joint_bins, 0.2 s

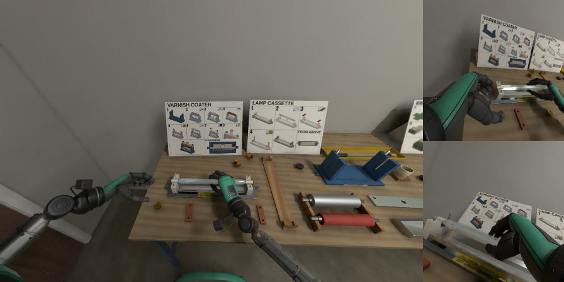R joints 1 24 -43 96 -105 -17 141, 455 10 59, 61 53 -59, 67 7 74, 17, tips 16 29 124, 21 62 126, 4 60 125, -13 57 121, -27 57 109. L joints -35 46 17 121 88 -38 16, 367 242 130, 7 -78 -62, -99 -11 3, 60, tips 15 -10 124, 21 -84 125, 4 -84 125, -13 -85 121, -28 -87 109. Torso joints 355. Base. Camera 100 3 601, 76 2 -65, 3 -100 0

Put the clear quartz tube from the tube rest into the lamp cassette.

131 129 123 124 125 124 134 6 128 128 128 128 128 128 128 128 128 128 128 128 128 128 128 128 128 128 128 128 128 128 159 128 128 128 128 128 128 128 128 128 128 128 128 128 128 128 128 128 128 128
